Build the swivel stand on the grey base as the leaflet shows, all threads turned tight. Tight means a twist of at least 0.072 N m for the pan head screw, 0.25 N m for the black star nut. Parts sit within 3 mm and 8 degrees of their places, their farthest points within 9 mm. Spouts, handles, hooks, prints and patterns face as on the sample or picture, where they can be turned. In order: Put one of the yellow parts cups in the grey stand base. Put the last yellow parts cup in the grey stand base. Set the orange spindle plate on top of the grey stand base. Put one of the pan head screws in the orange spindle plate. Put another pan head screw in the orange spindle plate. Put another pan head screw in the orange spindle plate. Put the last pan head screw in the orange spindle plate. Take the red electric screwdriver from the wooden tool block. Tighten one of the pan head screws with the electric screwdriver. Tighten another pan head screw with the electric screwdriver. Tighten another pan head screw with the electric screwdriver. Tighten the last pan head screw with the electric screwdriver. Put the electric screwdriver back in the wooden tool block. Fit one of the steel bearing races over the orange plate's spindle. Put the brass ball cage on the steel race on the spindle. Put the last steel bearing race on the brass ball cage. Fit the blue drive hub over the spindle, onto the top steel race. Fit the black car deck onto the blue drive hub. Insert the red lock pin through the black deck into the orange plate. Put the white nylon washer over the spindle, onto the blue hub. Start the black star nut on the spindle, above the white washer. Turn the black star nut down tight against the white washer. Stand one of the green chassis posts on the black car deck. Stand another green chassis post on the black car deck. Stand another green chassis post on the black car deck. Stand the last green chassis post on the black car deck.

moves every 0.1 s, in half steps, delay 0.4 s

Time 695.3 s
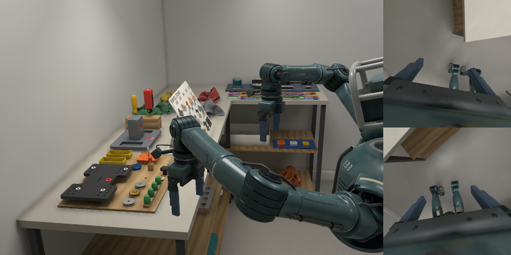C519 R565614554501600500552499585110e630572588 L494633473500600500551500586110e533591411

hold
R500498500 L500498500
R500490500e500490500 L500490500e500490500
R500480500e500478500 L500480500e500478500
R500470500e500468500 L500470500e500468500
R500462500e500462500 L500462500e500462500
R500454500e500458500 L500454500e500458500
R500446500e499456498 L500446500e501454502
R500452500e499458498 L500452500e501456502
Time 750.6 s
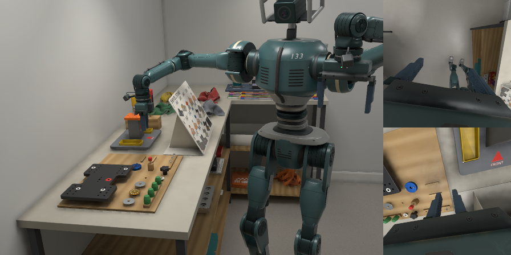C519 R443637646499600499515501599026e488568707 L601574490500600500417500556110e666532526

R567540435502500499500
R565540440e471492440 Le500500500
R554538452
R537530465
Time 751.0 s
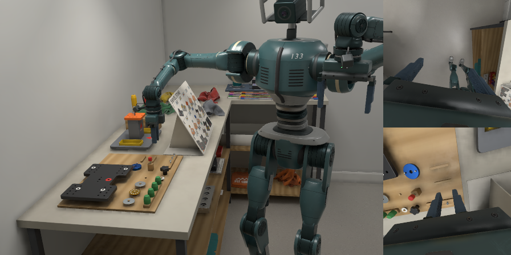C519 R457646631499600499516501599026e482567699 L601574490500600500417500556110e666532526

R522528485
R507522496
R500514500
hold
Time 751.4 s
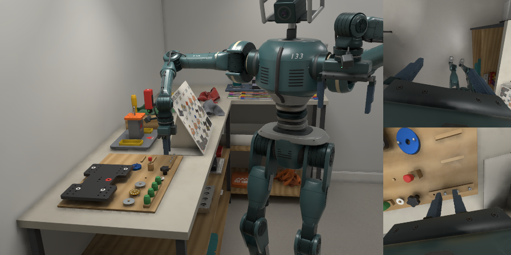C519 R468654620500600500515500599026e476566686 L601574490500600500417500556110e666532526

hold
hold
hold
R499510498500500500490
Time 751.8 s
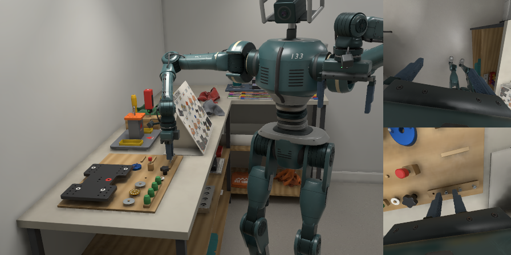C519 R471659618500600500516500599026e474566683 L601574490500600500417500556110e666532526

R501520496
R501520496
R499514498
R500508500
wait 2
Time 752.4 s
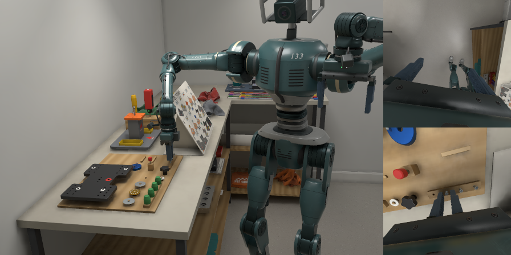C519 R471661617500600500516500599016e474567681 L601574490500600500417500556110e666532526

R500500500499500498484
hold
hold
hold
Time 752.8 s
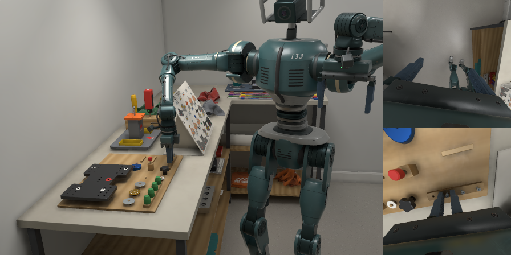C519 R471663617500600500516500599016e474567680 L601574490500600500417500556110e666532526

hold
hold
R500482500
R497464503
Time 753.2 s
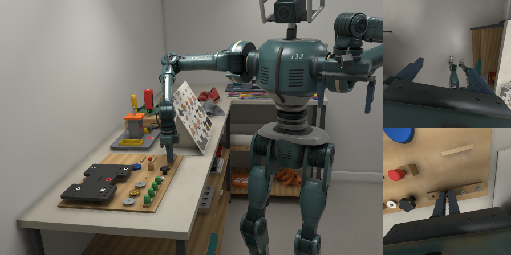C519 R471663617501600500516500599008e474567680 L601574490500600500417500556110e666532526

R486452515
R470450531
R450454547
R436460558
R434462565
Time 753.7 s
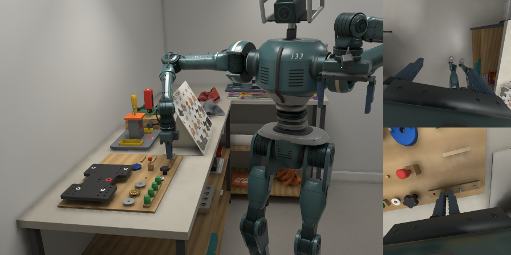C519 R470658618501600500516500599008e474567682 L601574490500600500417500556110e666532526

R435462567
R436462570
R437462572
R439460572
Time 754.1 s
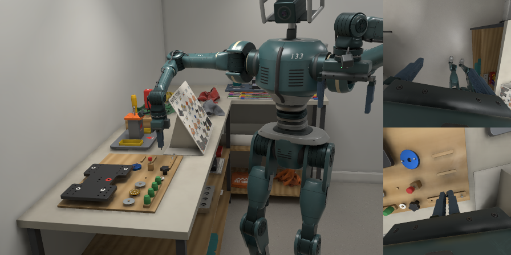C519 R459648628501600499516500599008e479566694 L601574490500600500417500556110e666532526

R441462571
R444462574e519510521
R446462576e516512518
R447462578
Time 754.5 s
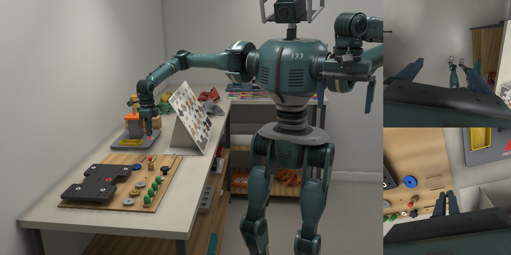C519 R446640644500600499516500599008e486567704 L601574490500600500417500556110e666532526

R447464579
R450466581
R452468582
R453478584500500500500
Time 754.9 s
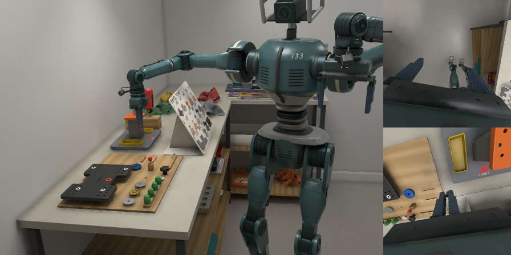C519 R434631660500600499515500599008e490569709 L601574490500600500417500556110e666532526

R457490583
R466504565
R476516543
R488522521
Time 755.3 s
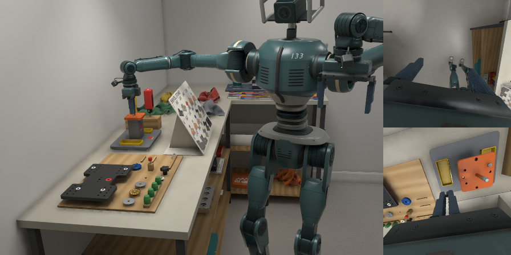C519 R423624678500600500515500599008e491569710 L601574490500600500417500556110e666532526

R495520506
R500512500
hold
hold
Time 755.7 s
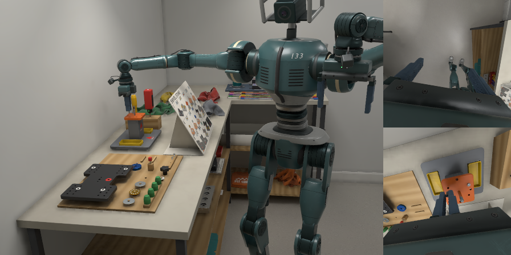C519 R417625690500600499515500599008e489568708 L601574490500600500417500556110e666532526

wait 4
R500506500497500499500
R500512500494500500500
R500514500
R501514502
